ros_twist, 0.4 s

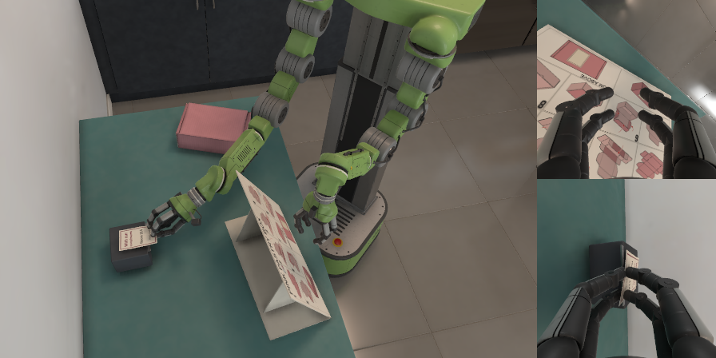R 819 -224 92, 89 -30 -34, 28 -23 93, 0, tips 18 -6 146, 18 5 145, -18 1 143, -18 -10 148. L 569 182 182, 17 0 -99, 4 100 1, 36, tips 19 26 147, 18 -26 146, -18 -26 147, -18 26 146. Base. Camera 1273 489 1428, -50 -33 -80, -60 80 4

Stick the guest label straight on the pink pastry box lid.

right_twist: {linear: {x: 0.013, y: -0.029, z: 0.111}, angular: {x: 0.06, y: 0.08, z: 0.00}}
right_gripper: {position: 0.000}
right_thumb: {thumb_x: 0.000, thumb_y: 0.000, thumb_z: 0.000}
right_index: {index_x: 0.000, index_y: -0.002, index_z: -0.002}
right_middle: {middle_x: 0.000, middle_y: 0.016, middle_z: 0.011}
right_ring: {ring_x: 0.000, ring_y: 0.013, ring_z: -0.010}
left_twist: {linear: {x: -0.002, y: 0.000, z: 0.001}, angular: {x: 0.00, y: 0.00, z: 0.00}}
left_gripper: {position: 0.036}
left_thumb: {thumb_x: 0.000, thumb_y: 0.000, thumb_z: 0.000}
left_index: {index_x: 0.000, index_y: 0.000, index_z: 0.000}
left_middle: {middle_x: 0.000, middle_y: 0.000, middle_z: 0.000}
left_ring: {ring_x: 0.000, ring_y: 0.000, ring_z: 0.000}
cmd_vel: {linear: {x: 0.000, y: 0.000}, angular: {z: 0.000}}
